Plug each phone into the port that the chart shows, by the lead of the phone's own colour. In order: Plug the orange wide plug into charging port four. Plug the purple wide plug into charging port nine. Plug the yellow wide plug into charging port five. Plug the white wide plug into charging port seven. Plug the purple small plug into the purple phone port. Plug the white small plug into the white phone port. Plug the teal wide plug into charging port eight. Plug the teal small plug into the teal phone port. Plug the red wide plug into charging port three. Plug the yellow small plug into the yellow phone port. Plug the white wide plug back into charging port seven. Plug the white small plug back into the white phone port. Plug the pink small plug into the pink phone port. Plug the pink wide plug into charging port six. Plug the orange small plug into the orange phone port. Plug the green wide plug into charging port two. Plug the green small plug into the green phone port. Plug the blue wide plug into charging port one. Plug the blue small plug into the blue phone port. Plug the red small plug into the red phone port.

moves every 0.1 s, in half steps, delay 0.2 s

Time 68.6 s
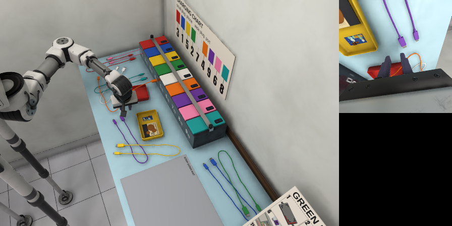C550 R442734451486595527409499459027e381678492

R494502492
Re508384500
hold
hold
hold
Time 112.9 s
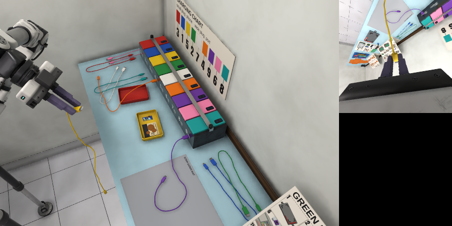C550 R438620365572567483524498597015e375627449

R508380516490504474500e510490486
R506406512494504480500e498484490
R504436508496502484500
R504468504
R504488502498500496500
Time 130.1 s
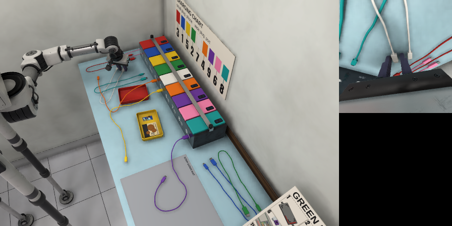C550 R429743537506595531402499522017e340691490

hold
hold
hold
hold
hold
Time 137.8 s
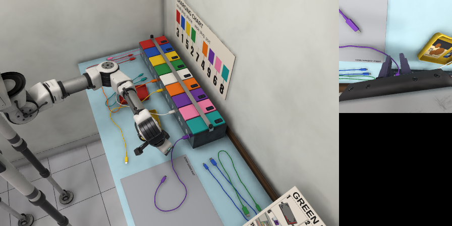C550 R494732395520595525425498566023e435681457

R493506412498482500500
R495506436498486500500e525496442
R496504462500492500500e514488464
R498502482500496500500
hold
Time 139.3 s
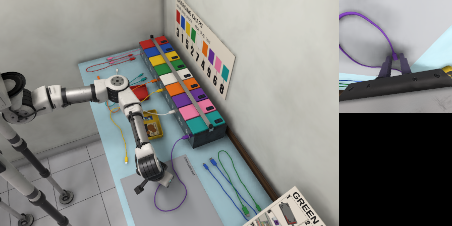C550 R493742369516595528415500552023e446680435

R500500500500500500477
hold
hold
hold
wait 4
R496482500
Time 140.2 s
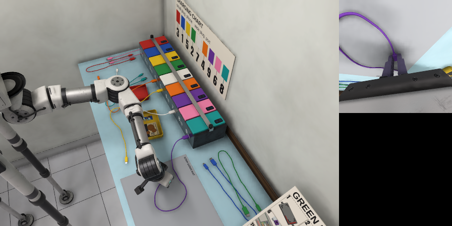C550 R493742369516595528415500552011e446680435

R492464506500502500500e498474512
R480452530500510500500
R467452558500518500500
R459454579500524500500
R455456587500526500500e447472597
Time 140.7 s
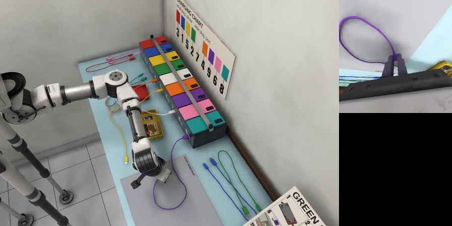C550 R489734375519595526418500558011e444675443

R455458589500526500500e437470597
R459458591500526500500e431474591
R465462596502526502500e423476589
R473466600502524502500e417480583
R481472602500524500500e407486581
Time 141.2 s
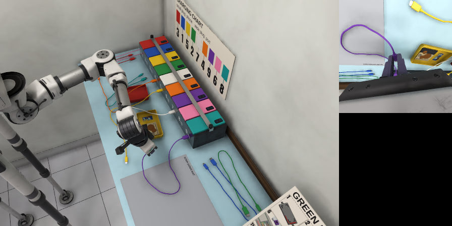C550 R479724395524595522432500574011e431670463

R489476606500522500500
R495480608500522500500
R501482606500520500500
R513486604502518500500e417498543
R529490600502516500500e440496527
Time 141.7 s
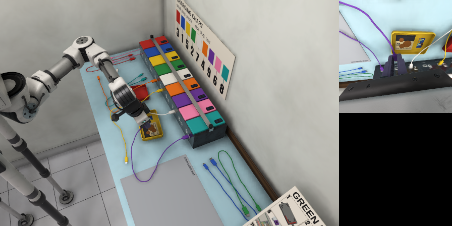C550 R474717425527595516451499587011e402668485

R553500589502512500500e474506512
R573506573500508500500e508508496
R579512553e528508488
R574512539e538506482
R560508527e534504484
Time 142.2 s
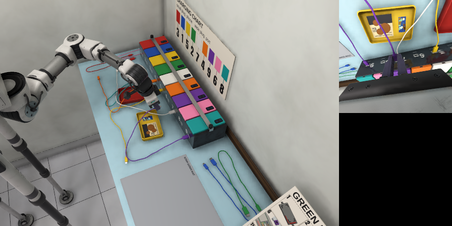C550 R488717446527595514459499591011e397669488

R544506519502500500500e528502486
R524502508
hold
hold
hold
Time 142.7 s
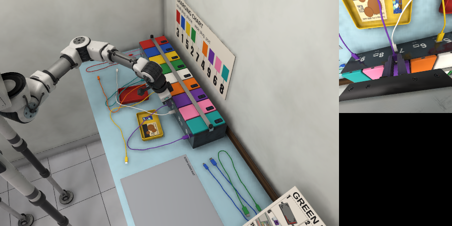C550 R497719450527595514459498591011e402669485

hold
R504500500
R506498500498500502500
R510498500
R510498502
R512500504
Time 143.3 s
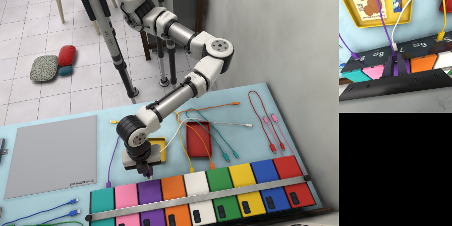C564 R476670278507595471599498516011e534622361

R503500487
R504500483
R505500478
hold
hold
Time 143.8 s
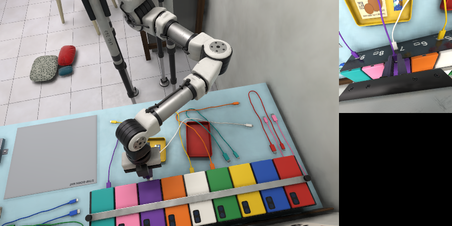C564 R476670277506596473599498516011e532622359

R503502487
R502502493
hold
R502500493
hold
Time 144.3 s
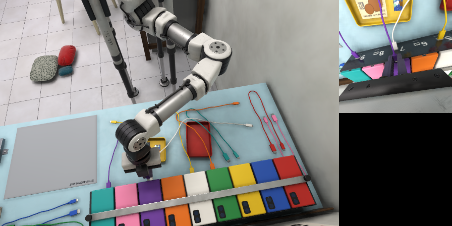C564 R476670277506596473599498516011e532622359

hold
R503500495
R502502500
R502502501
R503502503
R501502504
hold
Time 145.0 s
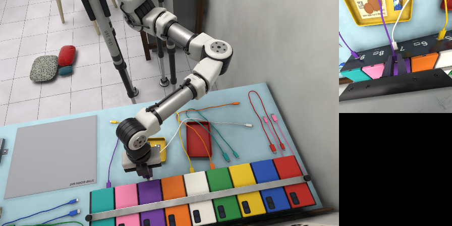C564 R476670277506596471599498516011e533622360

R501500496
R502500491
R503498487
R502498485
R503498481e496492491
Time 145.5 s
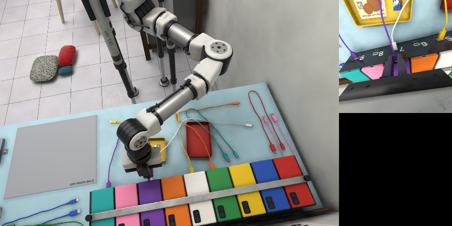C564 R476671277506596472599498516011e533622360

R505498478
R504498483
R504498484
R502498493
R502498500
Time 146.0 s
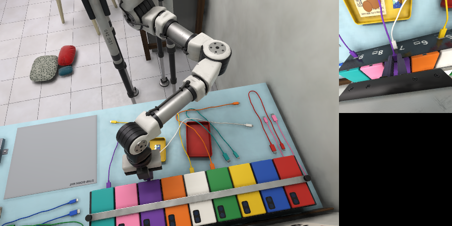C564 R476671275506596474599498516011e531622359

R500498502
hold
hold
R500498500500500498514
R500498500500500498512
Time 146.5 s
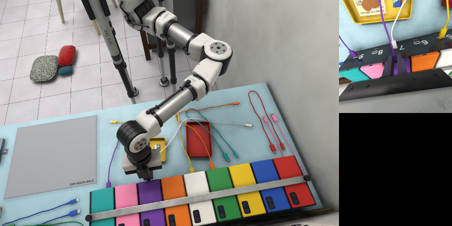C564 R476671275506596471599498516011e532622360

hold
hold
hold
R500500502
R500498502
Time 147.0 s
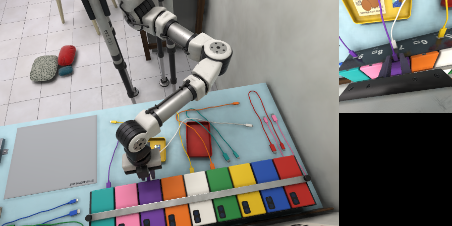C564 R476671275507595471599498516023e532622359

R500484508
R504470516500498502500
R532476529500488500500
R564492542500476500500e541492550
R586508549500468500500e548498562
R595516551500466500500e547504567
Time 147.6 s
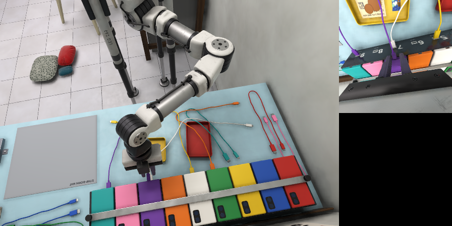C564 R478666279508595471598498519023e534620362

R596520548500466500500e546510571
R596522548500466500500e543510572
R597522550500466500500e536508569
R597522550502464500500e531508566
R597522550502464500500e529514567
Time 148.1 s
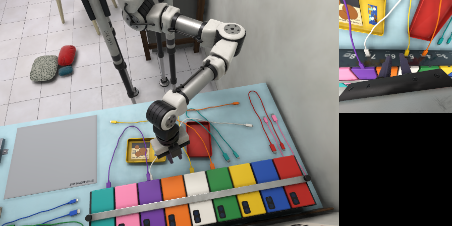C564 R502670291516595474588499547023e546621379

R596520548500466500500e526512570
R595520551500466500500e523508566
R596522548500464500500e520506563
R596520548500464500500
R596520548500466500500
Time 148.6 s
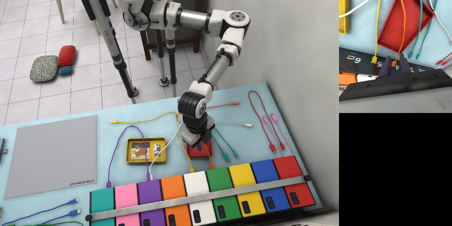C564 R527676305523595480569499572023e553624398

R597520550502466500500
R597522550502466500500e506504550
R596522548500466498500
R596520548500466498500
R592518547500466500500
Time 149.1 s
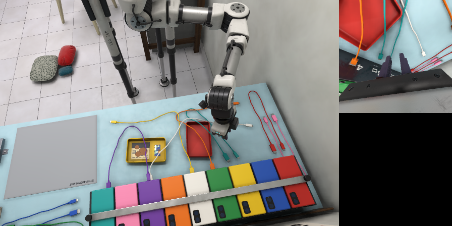C564 R552681318528595488544498590023e556627413

R585518543500468500500e500508533
R566514533500476500500e499502523
R545510524502484500500e499500515
R522508513502492500500e500502508
Re500496502
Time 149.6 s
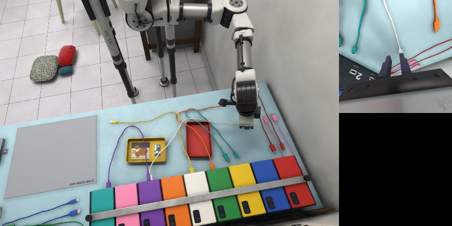C564 R574685329531595496518499598023e557629422

hold
hold
hold
hold
R502512501
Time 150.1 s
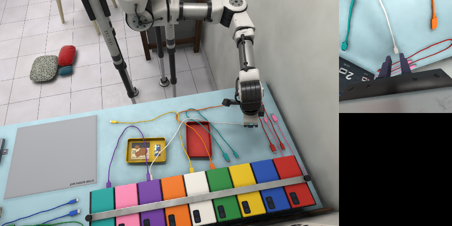C564 R577686331531595498514498599023e557629423

R505524503498502499500
R505532505
R503532505500502498500
R501528504
R500522502
R500512500
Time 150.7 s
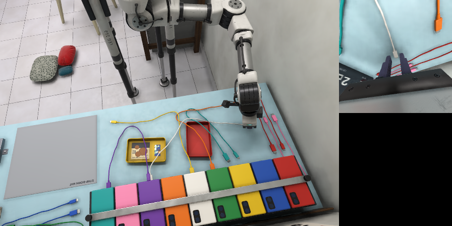C564 R577692332532595496515499599023e556632424

hold
hold
R500500500500500500477
hold
hold
hold
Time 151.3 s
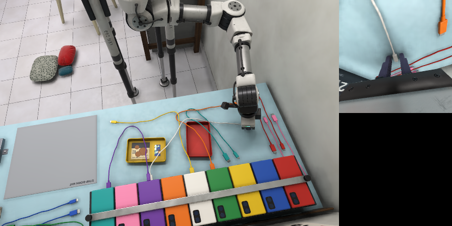C564 R578695332532595496515498599023e556634424

hold
hold
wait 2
R496480499500502500500
R488458495500506500500
R469436483500518500500e503466495
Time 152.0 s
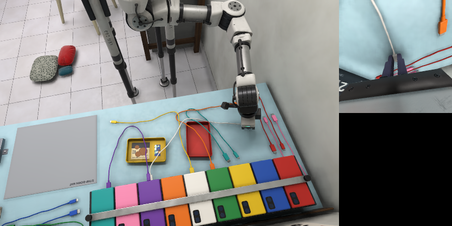C564 R577695332532595496516498599011e556633424

R451426469500530500500e503458487
R436420458500540500500
R429420454500544500500
R421430449500548500500e499462469
R414442443500548500500e498466457
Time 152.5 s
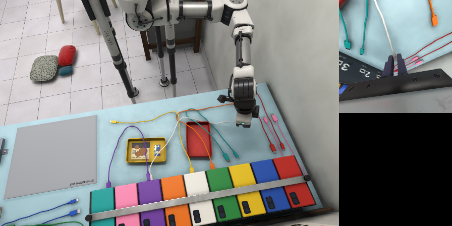C564 R568679326531595490534498594011e557626422

R408464438500546500500e496480451
R402484436498544500500e494494442
R399498434498546500500e491500438
R399500434498548499500
R399508434500552498500
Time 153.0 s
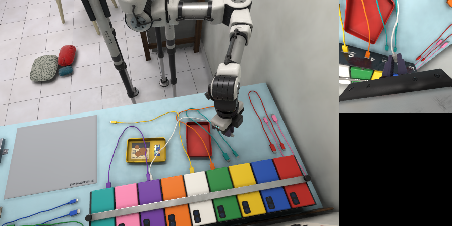C564 R546667311524595479569498572011e556620410

R399508434500556500500e485510432
R408514436498556500500e483510438
R421514441498552500500
R452514448498534500500
R481506455498516500500
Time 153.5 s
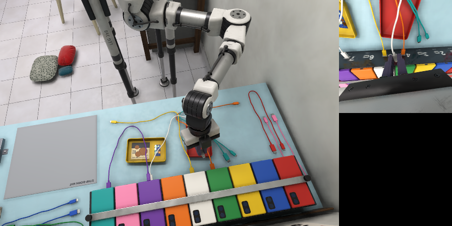C564 R521668294512595470594498533011e552621393

R496504474
hold
R500500500500500500500
hold
hold
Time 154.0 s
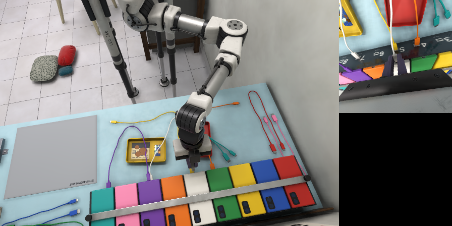C564 R514671285507594468599498517011e549624385

hold
hold
hold
hold
hold
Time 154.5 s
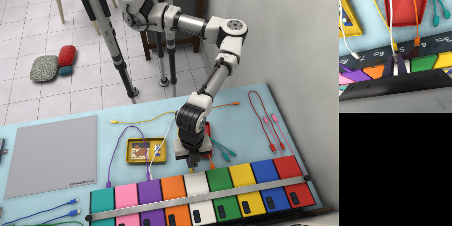C564 R514671285507594468599498517011e549623385

hold
R501500496502500500500
R502502493
R501502489
R501500489
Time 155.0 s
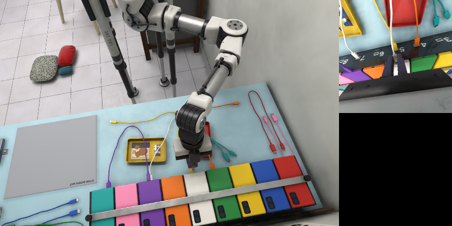C564 R514671285507595468599498517011e549623385

R501500487
R502500485
R503500481
R505500478
R504500483
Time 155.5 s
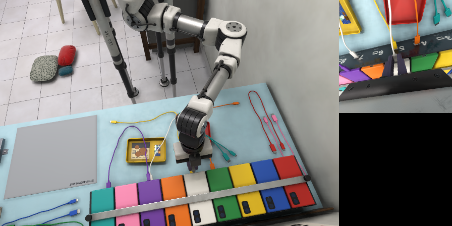C564 R514671283507595470599498517011e548623382

hold
R502500491e505498505
R500500500e504494509
hold
R500500500
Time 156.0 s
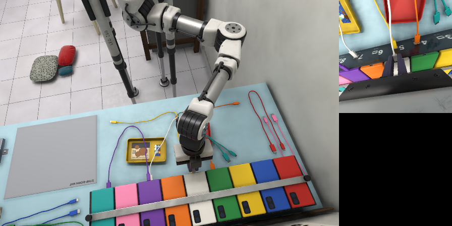C564 R515671282507595471599498517011e547623381

hold
hold
hold
hold
hold
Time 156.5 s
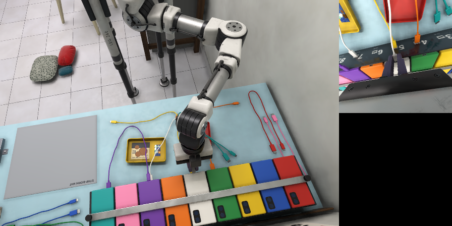C564 R515671282507595469599498517011e548623382

hold
hold
R500500500500500500514
R500500500500500500512
hold
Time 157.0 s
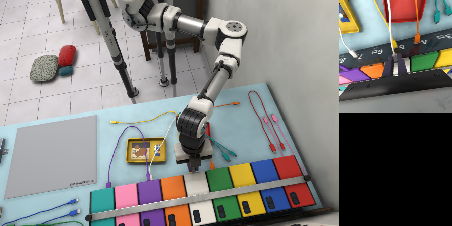C564 R515671282507595469599498517011e548623382

hold
hold
hold
R500496502
R500482508
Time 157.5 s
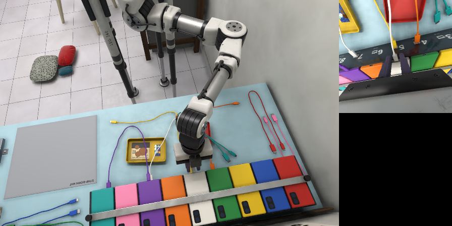C564 R515671282507595469599498517023e548623382

R506468517500498500504
R538478528500494500500
R571496536500488502500e520498549
R595516540502486501500e523506558
R600522539502486500500e522512563
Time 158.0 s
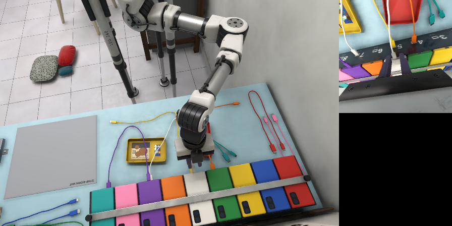C564 R517666285508595469598498518023e549621386

R602528538500484500500e519518559
R598536537500484500500e515518554
R580554530502486500500
R557570521502488500500
R529566509500492500500
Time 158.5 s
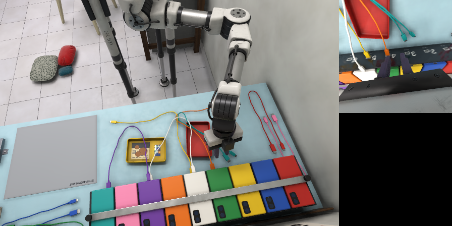C564 R542673296511595471595498531027e554624401

R510552506500496500500
R500526500500498500500
R500510500
hold
hold
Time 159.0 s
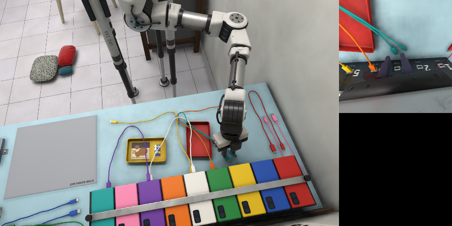C564 R550686299513595472593498537027e555632404

hold
R498504499500494500497
R498510499500488500507
R499516496500482500500e498498490
R499516496500480500500
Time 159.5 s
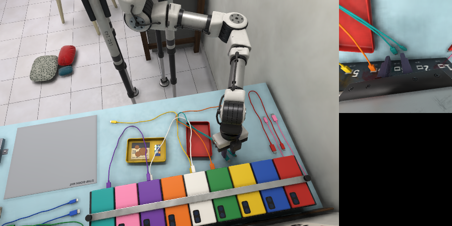C564 R550687299513595472592498539027e555632404

R499516496500480500500
R500520498500480500500
R500522498500486500500
R498524499
R500516498
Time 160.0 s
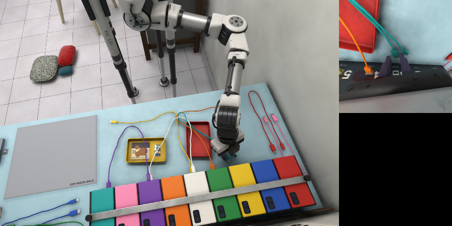C564 R550691298518595475584498554024e554633402

R500508500
hold
R500504500500500500476
hold
hold
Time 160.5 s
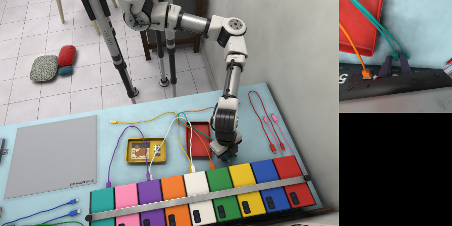C564 R549694297519595475583498556024e554635401

hold
hold
hold
R499480502
R498456507
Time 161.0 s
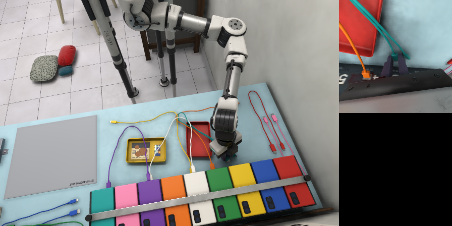C564 R549694297519595475583498556015e554635401

R497424511500502500500e506456509
R495404514498504499500e507444513
R492386516495506497500
R488376517495506497500
R484368518490508494500e504440524
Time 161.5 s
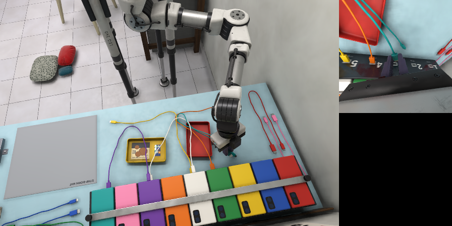C564 R548678300519595474584498554015e555628403

R478370518488510493500e501438529
R471368517483512490500e500440533
R467370516481512490500e498452532
R465364515477514489500e498456532
R463366517477514489500e495458530
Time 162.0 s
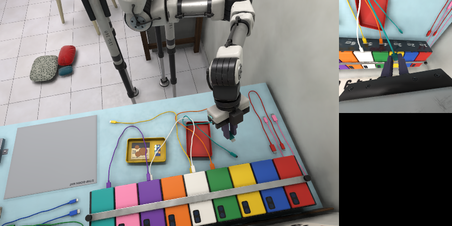C564 R542644304523590462588498547015e555613410

R461366518477514489500e494458526
R463368517477514491500e491458523
R467376515478512493500e492464518
R470388514480512493500e493472512
R476416510484508496500e494478508
